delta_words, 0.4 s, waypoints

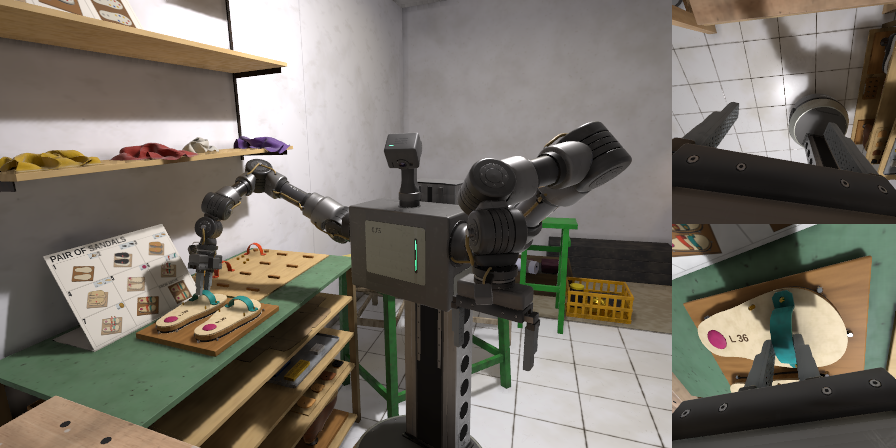R -460 492 1286, -13 95 -27, 40 30 86, 25. L 247 377 648, 0 100 0, -72 0 69, 110. Base. Camera 568, -1 22 98, 100 5 0

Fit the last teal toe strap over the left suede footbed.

R right 1 down 1 open 21 L right 0 B500500500
